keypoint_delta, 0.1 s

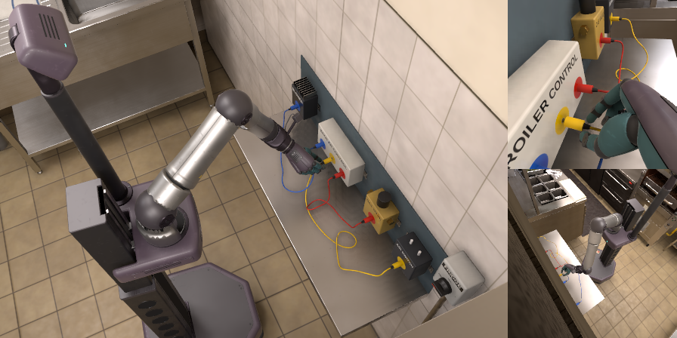R 112 1425 941, 61 75 26, 38 1 -92, 5, tips 15 32 125, 15 61 125, 7 43 74, -10 40 66, -21 39 59. Base. Camera 1541, -7 84 54, 100 9 0

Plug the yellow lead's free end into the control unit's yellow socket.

R500500502502500494498500504t500505500i501495500m500500500r500500500l500500500 B500500500
